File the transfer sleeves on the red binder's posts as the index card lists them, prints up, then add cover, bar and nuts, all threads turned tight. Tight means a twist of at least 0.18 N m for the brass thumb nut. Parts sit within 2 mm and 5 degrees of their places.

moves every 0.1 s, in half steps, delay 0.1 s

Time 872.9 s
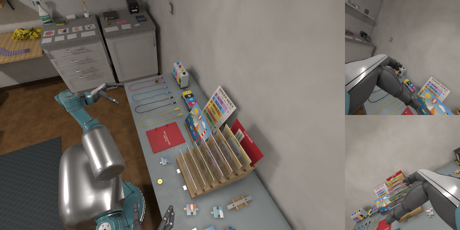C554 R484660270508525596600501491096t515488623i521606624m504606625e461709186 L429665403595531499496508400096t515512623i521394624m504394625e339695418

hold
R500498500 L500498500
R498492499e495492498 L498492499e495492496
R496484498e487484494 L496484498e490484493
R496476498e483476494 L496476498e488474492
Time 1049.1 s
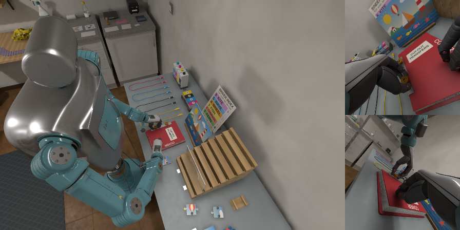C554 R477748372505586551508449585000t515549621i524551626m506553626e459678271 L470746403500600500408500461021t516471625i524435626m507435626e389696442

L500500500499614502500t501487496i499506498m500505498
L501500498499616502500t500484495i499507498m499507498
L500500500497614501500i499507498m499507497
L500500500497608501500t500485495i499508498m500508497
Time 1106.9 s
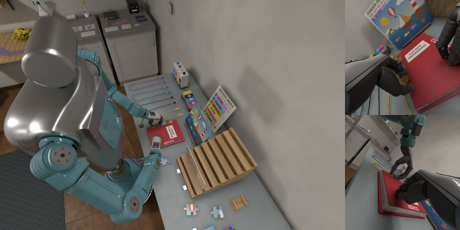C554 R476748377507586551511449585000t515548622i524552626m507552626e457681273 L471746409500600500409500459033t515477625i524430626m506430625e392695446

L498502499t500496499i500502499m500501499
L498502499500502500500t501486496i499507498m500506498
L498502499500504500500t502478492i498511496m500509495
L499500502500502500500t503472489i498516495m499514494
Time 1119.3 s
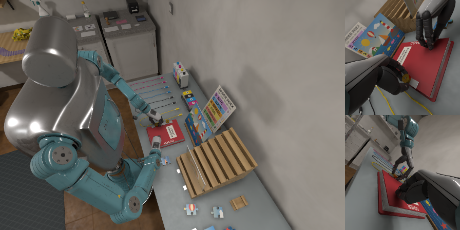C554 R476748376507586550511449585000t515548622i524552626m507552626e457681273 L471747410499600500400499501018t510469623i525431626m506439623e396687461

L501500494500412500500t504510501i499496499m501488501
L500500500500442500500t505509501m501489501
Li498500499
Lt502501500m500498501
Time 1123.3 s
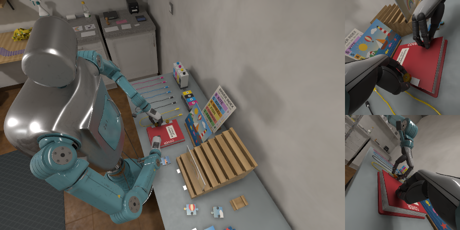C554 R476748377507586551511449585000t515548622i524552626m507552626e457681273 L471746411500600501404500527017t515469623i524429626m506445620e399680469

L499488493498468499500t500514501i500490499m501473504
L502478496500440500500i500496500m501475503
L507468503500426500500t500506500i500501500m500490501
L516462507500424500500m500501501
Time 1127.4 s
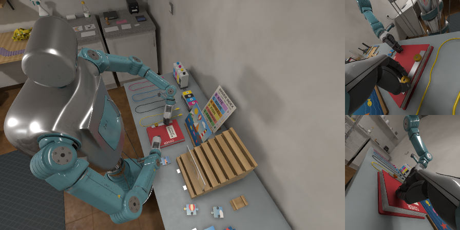C554 R476748377507586551511449585000t515548622i524552626m507552626e457681273 L490745415501600500533500594018t517470624i524438625m506437624e443668462

L499500493502614501500e581488418
L498500495502614501500
L498498495502614501500
L498500495501614503500t498484495m500504498e548484427
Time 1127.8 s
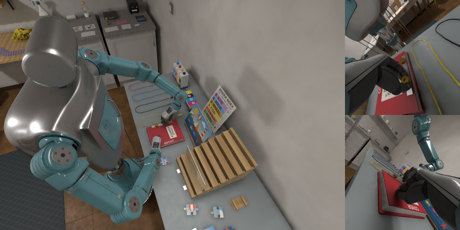C554 R476748377507586551511449585000t515548622i524552626m507552626e457681273 L490745415501600499591499541018t517471624i524438625m506438625e456666446

L498500495502614501500
L498498495502594501500
L496500494502552501500
L496500494
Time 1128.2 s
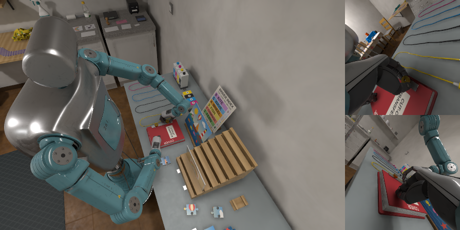C554 R476748377507586551511449585000t515548622i524552626m507552626e457681273 L490745415501600499598499480018t517470624i524437625m506437624e462664438

Lt497485495m500505498
hold
Lt497488497i499504499m500504499
L496500494499502502500t499495499i500502500m500502500
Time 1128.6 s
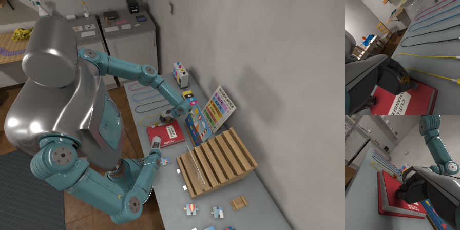C554 R476748377507586551511449585000t515548622i524552626m507552626e457681273 L490745415501600500598499479018t516470624i524437625m506437625e462664438

L496500494499500502500t501500500i500499500m500499500
L496500494500462500500t500501500i500499500
L498500495500414500500t500502500i500498500m500498500
L498502499500390500500t499502500i500498500m500497500e471510549
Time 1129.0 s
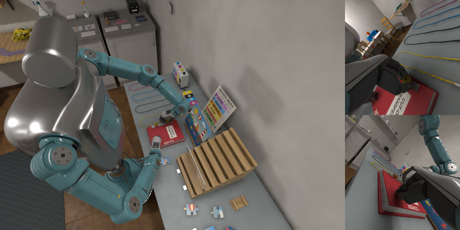C554 R476748377507586551511449585000t515548622i524552626m507552626e457681273 L490745414501600500600499507023t517473624i524435625m506436625e460665440

L499502502499388502500t500502500i500497500m500496500
L499502502499388502500
L499502502499388502500t500501499e438510584
L499502502498388499500
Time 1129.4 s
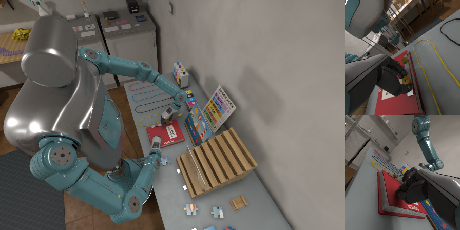C554 R476748377507586551511449585000t515548622i524552626m507552626e457681273 L490745414500600500564500577028t517476624i524432625m506432625e451667455

L500500500498386499500
L498500499498386499500
L498500499500390500500t500500501i500499500m500499500e425488563
L498502499498402499500t499500501
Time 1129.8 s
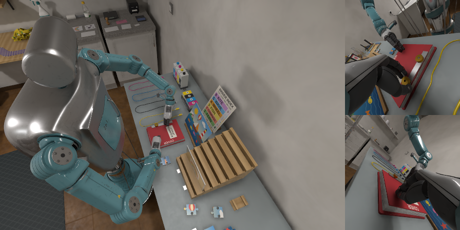C554 R476748377507586551511449585000t515548622i524552626m507552626e457681273 L490745415500600501488499599029t516476624i524432625m506432625e435666470

L498500499498418499500i500499500
L498500499498426499500i500499500
L499500497497428501500e456516509
L500500496497428501500m500499500
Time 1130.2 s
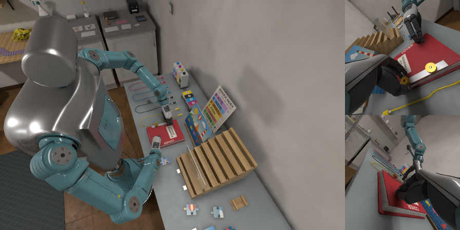C554 R476748377507586551511449585000t515548622i524552626m507552626e457681273 L490745414500600500437500577030t516476624i524431625m506431625e426666475

L501500498498428499500
L503500499500416500500
L504502502500400500500
L504500502501388498500
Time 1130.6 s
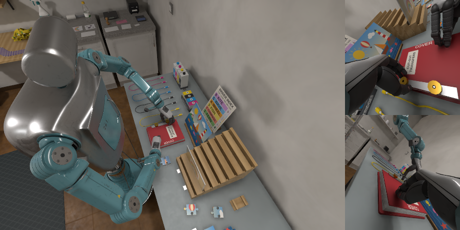C554 R476748377507586551511449585000t515548622i524552626m507552626e457681273 L490745414499600499404499528030t516476624i524431625m506430625e415678469

L503500503501386498500
L503500503500386500500e487576393
L501502503502386501500
L500502500502386501500
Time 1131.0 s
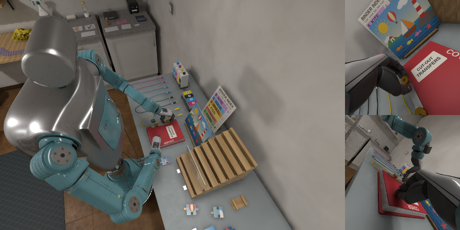C554 R476748377507586551511449585000t515548622i524552626m507552626e457681273 L490745415501600499414500449031t516476624i524431625m506430625e410694448

L501502498501388503500e536534378
L499502497501420503500
L502500496502464501500
L501500498502492501500
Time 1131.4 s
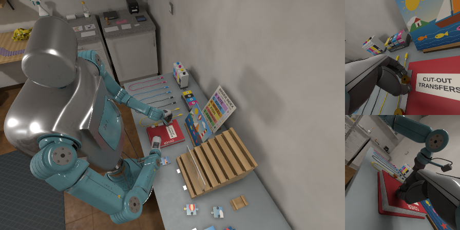C554 R476748377507586551511449585000t515548622i524552626m507552626e457681273 L490745414501600499455500411031t516476624i524431625m506430625e415699430

hold
hold
Lt499496500i500504500m500503500
L500502500t499495500i500505500m500504500
Lt500495500i500506500m500504500
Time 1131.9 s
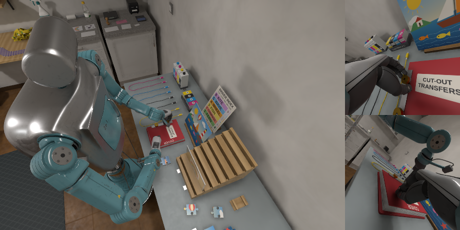C554 R476748377507586551511449585000t515548622i524552626m507552626e457681273 L490745414500600500455500411027t515474624i524432626m506432625e415699430

Lt500495500i499500500m500499500
L501502498t500497499i499503499m500501500
Lt501493498i499505499m500503499
Lt501488496i499509498m500507498
Lt501487495i499510497m500507497
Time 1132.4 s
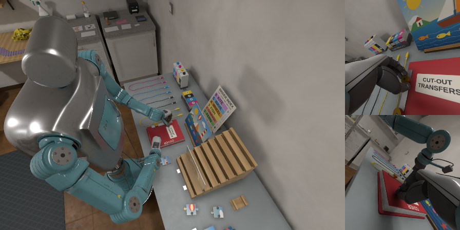C554 R476748377507586551511449585000t515548622i524552626m507552626e457681273 L490745414500600500455500411020t515468624i524434626m506433625e415699430

L500502500500514500500t501486496i498511497m500508497
L502502501500554500500
L500500500500592500500e470476601
L500500500500608500500
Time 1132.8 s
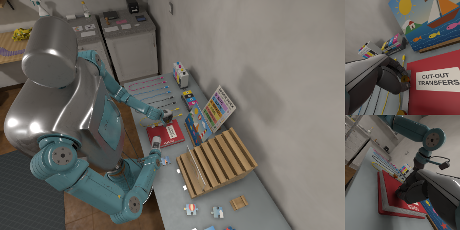C554 R476748377507586551511449585000t515548622i524552626m507552626e457681273 L490745415500600500427500432018t515468624i524435625m506434624e412697440

L500502500500612500500
L501502498500612500500
L501500498499612502500e520422606
L500502496497612501500
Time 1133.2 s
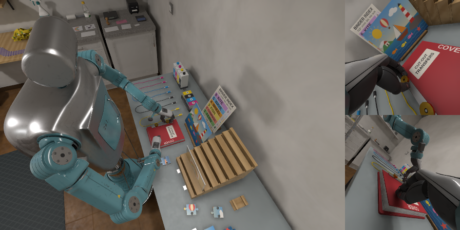C554 R476748377507586551511449585000t515548622i524552626m507552626e457681273 L490745415500600501400500506018t514468624i523437625m506434624e412684464

L501502498497608501500
L501500498497592501500t503485495i499506498
L501500498497578501500
L501500498497572501500
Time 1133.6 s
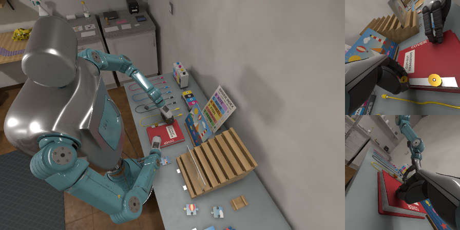C554 R476748377507586551511449585000t515548622i524552626m507552626e457681273 L490745415500600501426499568018t515469624i523438625m506435624e423668475

L503500497498572499500
L503500497500570500500
L502500495500572500500
L501500494499586502500
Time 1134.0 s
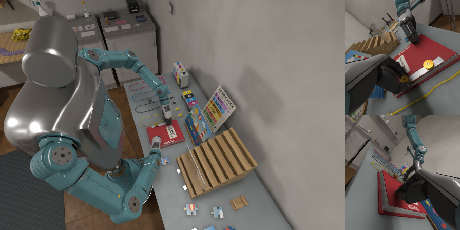C554 R476748377507586551511449585000t515548622i524552626m507552626e457681273 L490745415501600501468499595018t517469624i523437625m506435624e432664473

L501500494499604502500t499485495m500506498
L501500494497612501500
L501500492499614502500
L500500491499614502500e580496415
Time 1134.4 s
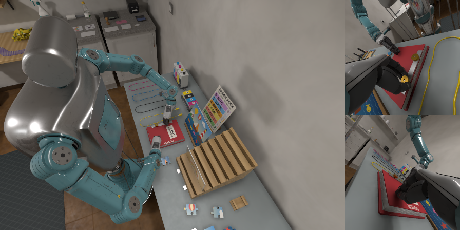C554 R476748377507586551511449585000t515548622i524552626m507552626e457681273 L490745415501600500542500591018t517469624i523437625m506436624e446666461

L500500491501616503500
L500500491502616501500
L497500492502614501500
L497500492502614501500t497484495i500506498
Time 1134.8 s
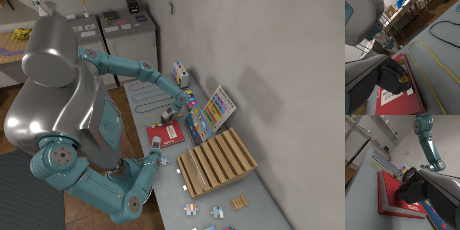C554 R476748377507586551511449585000t515548622i524552626m507552626e457681273 L490745415501600500595499531018t517470624i523437625m506436624e458665444

L497500492501610503500e530488448
L497500492501574503500
hold
hold
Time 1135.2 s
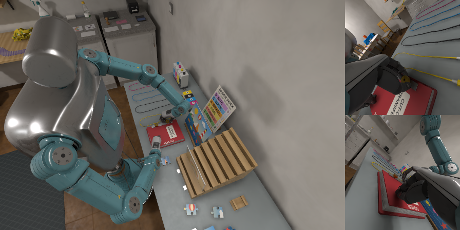C554 R476748377507586551511449585000t515548622i524552626m507552626e457681273 L491745415501600500598499480018t516469624i525437625m506436624e462663438

hold
L494500493501504503500t499491497i499503499m500503499
L494500493499498502500t500499500i500501500m500501500
L494500493499458502500t500501500i500499500m500499500
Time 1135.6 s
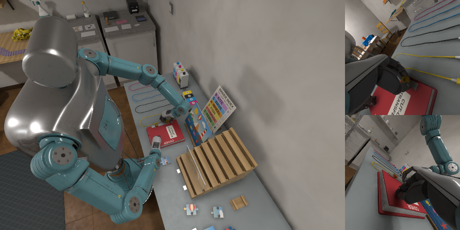C554 R476748377507586551511449585000t515548622i524552626m507552626e457681273 L491745415501600500598499480019t517470624i525437625m506435625e462663438

L496500494500412500500t500501500i500498500m500498500
L497502497499390502500t499501500i500498500m500497500
L498502499499386502500t500501500i500497500m500497500e460510565
L497502501499386502500t501501500
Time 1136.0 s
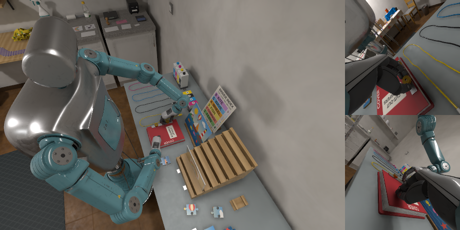C554 R476748377507586551511449585000t515548622i524552626m507552626e457681273 L490745414501600500588499548026t515474625i525434625m506433625e457665447

L497500501499388502500t501501499
L498500499499388502500
L498500499497388501500e423500579
L498500499498388499500t501499500
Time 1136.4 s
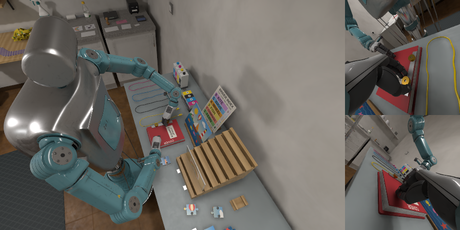C554 R476748377507586551511449585000t515548622i524552626m507552626e457681273 L490745415500600500526500597028t516475624i525433625m506432624e443666464

L498502499500390500500
L498502499498400499500t500500501i500499500
L499500497498414499500i499498500m500499500
L499500497498424499500t499501500e451514517
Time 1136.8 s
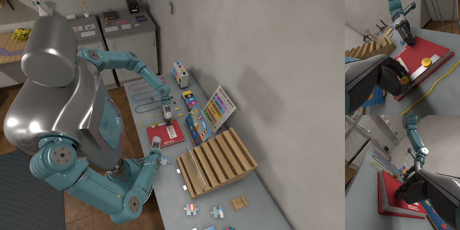C554 R476748377507586551511449585000t515548622i524552626m507552626e456681273 L490746415500600501456499590028t516475625i525432625m506432624e431664474

L500500496497426501500m500499501
L499500497497426501500
L501500498498424499500
L503502499500412500500
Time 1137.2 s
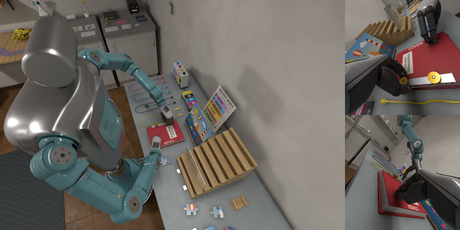C554 R476748377507586551511449585000t515548622i524552626m507552626e457681273 L489745414499600500416500555030t516476624i524431625m506431625e420672473

L504500502501396498500
L503500503501388498500
L503500503501386498500
L502502501502386501500
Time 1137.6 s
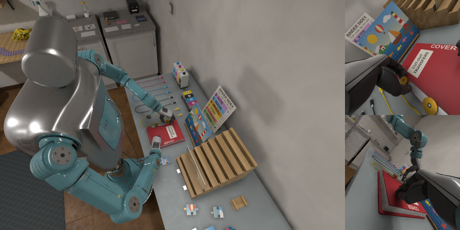C554 R476748377507586551511449585000t515548622i524552626m507552626e457681273 L490745414500600499402500482030t516476624i524431625m506431625e410688458

L502502501501386503500
L500502500501386503500e526546375
L498502499502394501500
L500500496502432501500
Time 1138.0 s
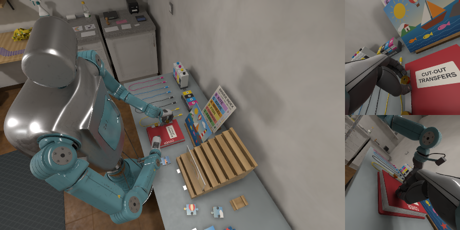C554 R476748377507586551511449585000t515548622i524552626m507552626e457681273 L490745415501600499445500416030t516476624i524431625m506431625e413698433

hold
hold
hold
Lt500496500i500504500m500505500
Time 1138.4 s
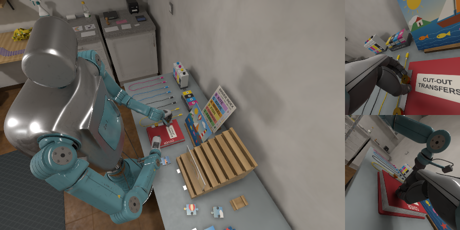C554 R476748377507586551511449585000t515548622i524552626m507552626e457681273 L490745414501600500455500411030t516476624i524431625m506431625e415699429

L502502501
Lt499496500i500504500m500505500
Lt499496500i500499500m500499499
L501502498i500498500
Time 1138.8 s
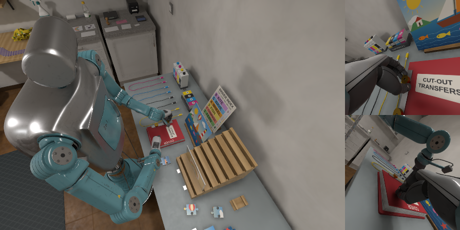C554 R476748377507586551511449585000t515548622i524552626m507552626e457681273 L490745415500600500455500411022t515471624i524434625m506434626e415699429

Lt501500500i500501500m500503499
Lt501496499i499505499m500506499
Lt501495498
L500502500500524500500m500506498
L501500498500566500500t500493498i499505499m500506498e476486573
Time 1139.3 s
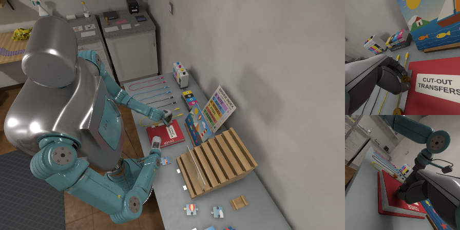C554 R476748377507586551511449585000t515548622i524552626m507552626e457681273 L490745415500600500453500412020t516469624i524434625m506435625e414699431

L501500498500598500500t500492498m500507498
L501500498500610500500m500506498
L501500498500612500500e489442620
L499500497498612499500i500504499
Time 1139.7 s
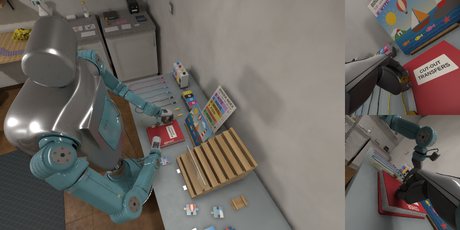C554 R476748377507586551511449585000t515548622i524552626m507552626e457681273 L490746415500600501408500462019t515469623i523435625m506435625e410691454

L500500496497614501500
L500502496497614501500
L500500496497604501500t502491498m500507498
L500500496497586501500t503489497
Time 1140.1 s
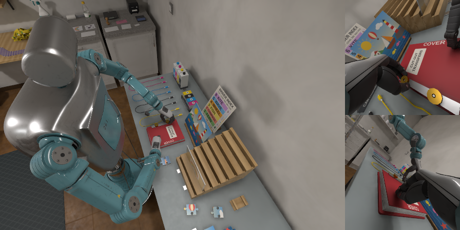C554 R476748377507586551511449585000t515548622i524552626m507552626e456681273 L490746415500600501409500541019t514469624i524436625m506435625e418674472

L500500496497576501500t503487496i499504499m500508497
L500500496497572501500t503485496i499505499
L502502496499572502500
L500500496499572502500
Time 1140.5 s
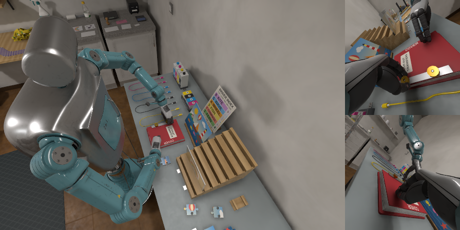C554 R476748377507586551511449585000t515548622i524552626m507552626e456681273 L490746415500600501444500583018t515469624i523436625m506436625e429664474

L500500496499580502500
L501502494499594502500e559510457
L499500493500608500500
L499500493500614500500
